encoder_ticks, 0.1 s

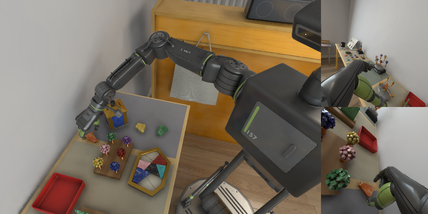R joints 97 76 -123 85 88 -25 -10, 512 -499 47, 8 -20 -98, 95 32 1, 31, tips 15 15 124, 15 78 126, 6 44 74, -10 40 66, -22 39 60. L joints 42 38 -17 142 34 -87 92, 462 135 345, 49 -68 -55, -87 -44 -24, 96, tips 15 12 123, 21 -106 124, 4 -106 125, -13 -107 122, -28 -104 102. Torso joints 457. Base. Camera 529 94 755, -38 -58 -72, -85 52 3
3151,2908,652,3012,3044,1762,1933,31,15,15,124,15,78,126,6,44,74,-10,40,66,-22,39,60,2522,2483,1854,3662,2431,1054,3094,96,15,12,123,21,-106,124,4,-106,125,-13,-107,122,-28,-104,102,457,0,0,2048

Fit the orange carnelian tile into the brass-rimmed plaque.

3140,2906,650,3015,3035,1775,1942,28,15,19,124,15,75,125,6,44,74,-10,40,65,-21,39,60,2522,2483,1854,3662,2430,1054,3094,96,15,12,123,21,-106,124,4,-106,125,-13,-107,122,-28,-104,102,457,0,0,2048
